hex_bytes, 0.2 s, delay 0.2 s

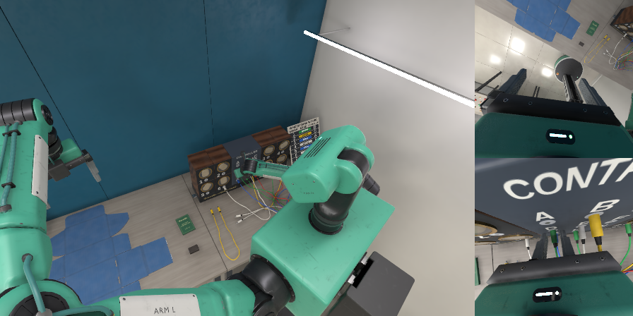R 24 1129 1013, -26 82 51, 88 -1 47, 26. L -398 503 397, 0 100 0, 71 0 70, 110. Base. Camera 1283, 1 70 71, 100 -1 0

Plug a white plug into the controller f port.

80E7FE6A58217FB7CDC338057FF802800800800000800800800
